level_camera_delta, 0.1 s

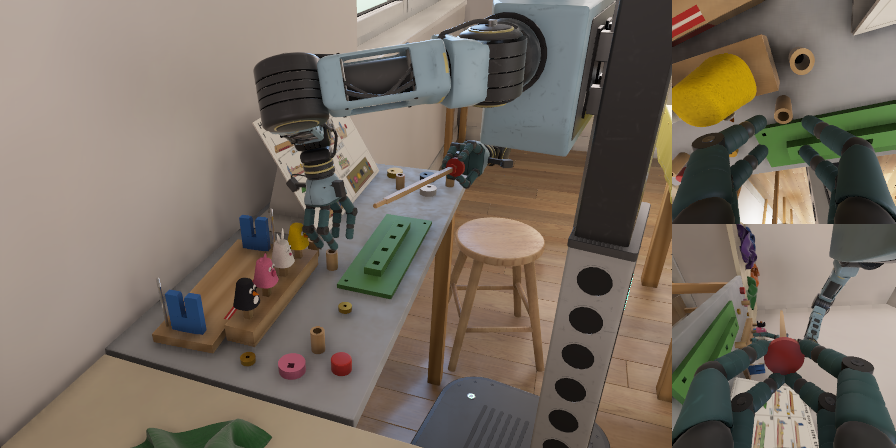R 250 484 1167, -62 -14 -78, 7 -99 12, 28, tips 19 -22 129, 19 23 130, -19 6 130, -19 -3 131. L -20 556 983, 17 98 -13, 60 0 80, 35, tips 19 26 131, 19 -26 131, -19 -26 131, -19 25 131. Base. Camera 631, -1 47 88, 100 3 0

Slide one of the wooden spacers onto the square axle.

R500500500500500500485t499532483i501451462m500457456r500544453 L504519497500500500501i500500500m500500500r500500500 B500500500
